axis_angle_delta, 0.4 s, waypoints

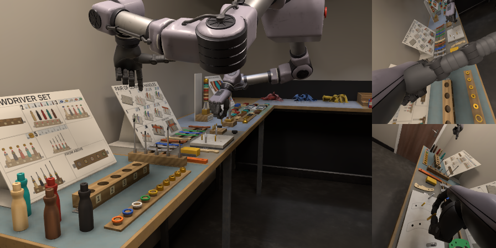R 312 -285 957, 1 0 -100, 38 92 0, 0, tips 15 37 108, 21 53 109, 5 45 63, -12 42 56, -28 40 51. L 390 329 1122, -9 15 -98, -49 85 17, 76, tips 122 -1 32, 30 -143 97, 5 -40 64, -11 -38 59, -27 -36 55. Base. Camera -73 1118 1196, 36 -92 -18, -93 -37 0

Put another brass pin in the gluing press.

right position: -1.2 5.7 -2.4; rotation: 0.04 0.01 1.00 4.4; thumb: 0.1 0.5 -0.3; index: 0.0 -0.6 -0.3; middle: 0.0 0.0 0.0; ring: 0.0 0.0 0.0; little: 0.0 -0.1 0.1
left rotation: -0.97 -0.22 0.04 0.1; gripper: 7.5; thumb: 0.0 0.0 0.0; index: 0.0 0.0 0.0; middle: 0.0 0.0 0.1; ring: 0.0 0.1 0.0; little: 0.0 0.1 0.1
